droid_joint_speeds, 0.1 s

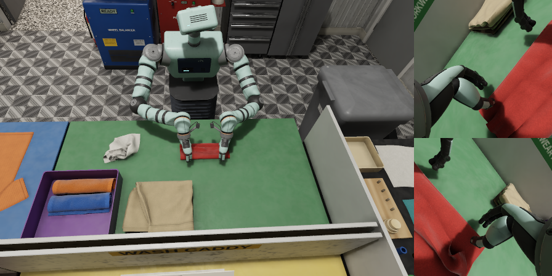R joints 74 32 -47 87 71 -101 84, 623 -54 841, -7 0 -100, 99 10 -7, 33, tips 13 17 105, 18 62 105, 4 62 105. L joints 65 34 -33 91 70 -105 71, 626 117 841, -8 0 -100, -99 15 8, 31, tips 13 -18 105, 18 -61 105, 3 -62 105. Torso joints 162. Base. Camera 1300 -66 1953, -57 9 -81, 8 100 5

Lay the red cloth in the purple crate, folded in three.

[0.00, -0.11, -0.01, -0.34, 0.09, 0.12, -0.22, 0.65, 0.000, 0.000, 0.000, 0.000, -0.012, 0.000, 0.000, 0.000, 0.000, 0.04, -0.09, -0.04, -0.33, 0.09, 0.05, -0.15, 0.68, 0.000, -0.040, -0.010, 0.000, 0.030, -0.005, 0.000, 0.015, -0.005, 0.000, 0.000, 0.000, 0.00]
